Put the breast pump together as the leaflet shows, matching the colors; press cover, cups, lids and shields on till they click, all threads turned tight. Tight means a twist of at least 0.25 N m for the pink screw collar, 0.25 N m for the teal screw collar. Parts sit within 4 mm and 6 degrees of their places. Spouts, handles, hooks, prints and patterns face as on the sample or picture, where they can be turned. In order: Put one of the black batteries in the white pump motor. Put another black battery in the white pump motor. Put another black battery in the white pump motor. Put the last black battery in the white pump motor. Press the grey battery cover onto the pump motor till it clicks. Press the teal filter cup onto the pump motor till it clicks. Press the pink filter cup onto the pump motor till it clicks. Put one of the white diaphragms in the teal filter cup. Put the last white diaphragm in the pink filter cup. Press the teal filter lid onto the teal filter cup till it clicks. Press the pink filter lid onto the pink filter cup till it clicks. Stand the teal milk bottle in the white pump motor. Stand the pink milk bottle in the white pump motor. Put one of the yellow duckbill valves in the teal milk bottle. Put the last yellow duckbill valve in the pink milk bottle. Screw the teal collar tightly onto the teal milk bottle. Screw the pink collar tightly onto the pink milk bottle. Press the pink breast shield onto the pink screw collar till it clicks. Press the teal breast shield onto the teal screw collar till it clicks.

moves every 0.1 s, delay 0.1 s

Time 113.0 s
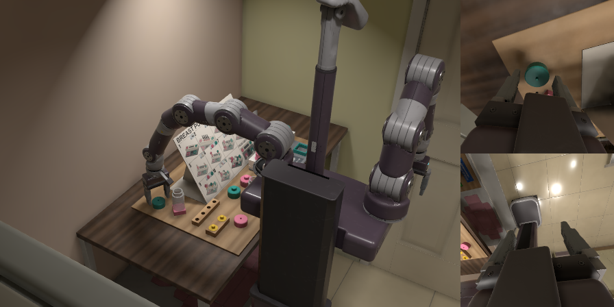C536 R645784586500600500585500447094e628664560 L428847644500600500586500551068e464733625

L501509499
hold
L501500500
L500499500500500500478
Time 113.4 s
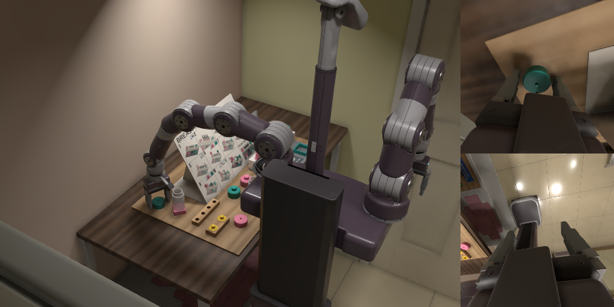C536 R645784586500600500585500447094e628664560 L428850644500600500586500551068e463735625

hold
hold
hold
hold
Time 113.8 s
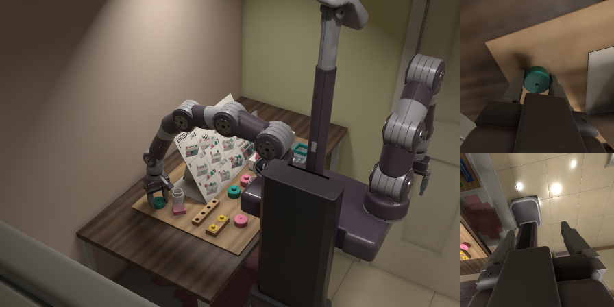C536 R645784586500600500585500447094e628664560 L428850644500600500586500551050e463735625

L501498500500500500495
hold
L501499499
hold
L501498499
L501491500
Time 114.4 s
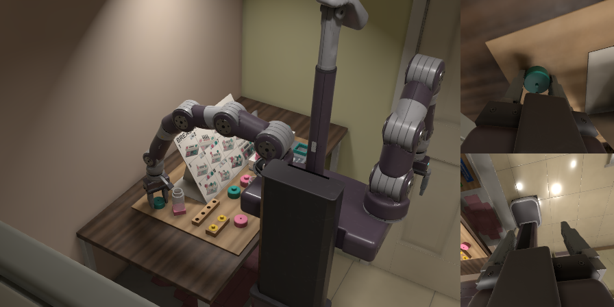C536 R645784586500600500585500447094e628664560 L428850644500600500586500551050e463735625

L501481500
L503469498
L505459497500501500500
L509452496
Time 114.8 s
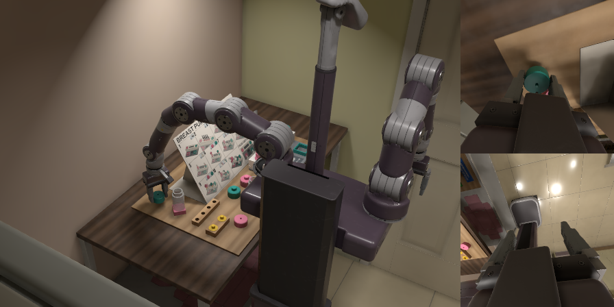C536 R645784586500600500585500447094e628664560 L429838643499600500586500550050e465723624

L515450494500502500500
L528458492500503499500
L540469491500504499500
L549480494499505499500
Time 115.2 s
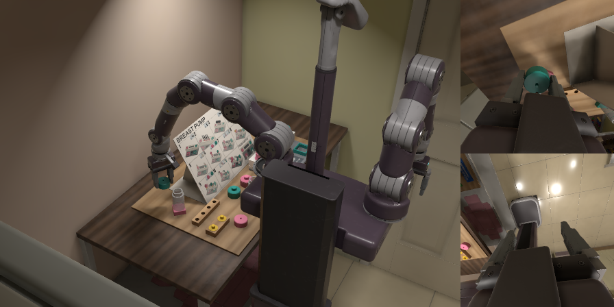C536 R646784586500600500585500447094e628664560 L439820640499600501588501547050e472703622

L554488498499506499500
L555493503500506499500
L555496507500506499500
L555498511500506499500
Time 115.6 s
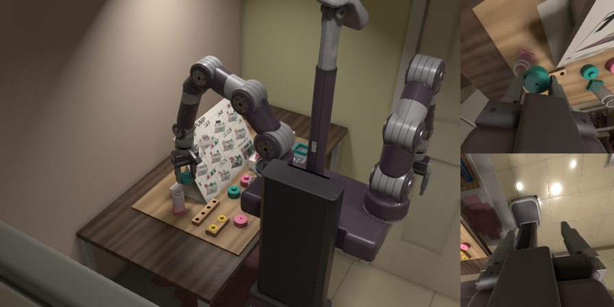C536 R646784586500600500585500447094e628664560 L465816642499600500593501538050e483693626

L555499514500506499500
L554500517500506499500
L553501519500506499500
L552501521500506499500
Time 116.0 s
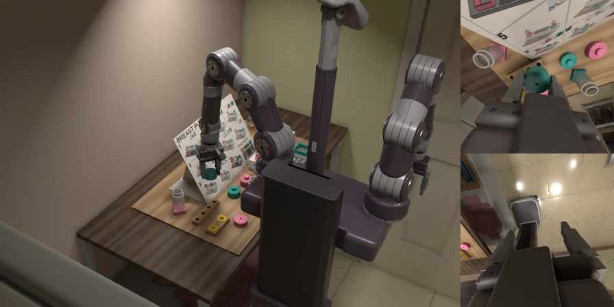C536 R646784586500600500585500447094e628664560 L485816648499600500595501531050e497691635

L552500522500506499500
L552500524500506499500
L551501524501506499500
L550501525501506499500
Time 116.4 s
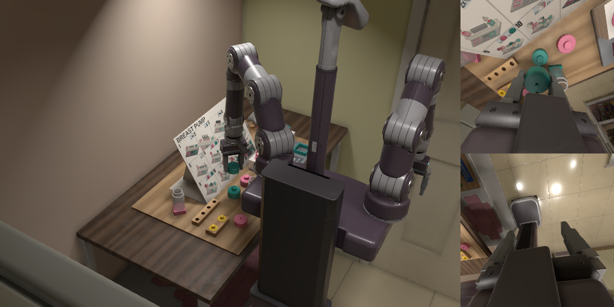C536 R646784586500600500585500447094e628664560 L507817658499600500598501522050e513691644

L549500526500506499500
L549500527500506499500
L549500528500506499500
L549501529500506499500
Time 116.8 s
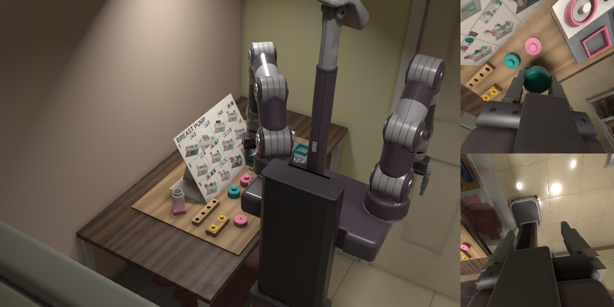C536 R646784586500600500585500447094e628664560 L528817670499600499599501513050e530693649

L548501529501506499500
L547500529501506499500
L547500530500506499500
L546500530500506499500
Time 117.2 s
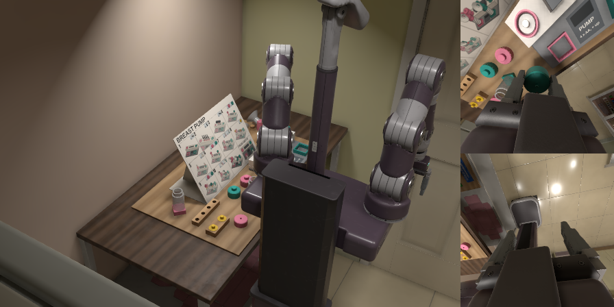C536 R646784586500600500585500447094e628664560 L548818683499600499600501504050e544697653

L546500531501506499500
L546500532501506499500
L546500532500506499500
L545500532501506499500
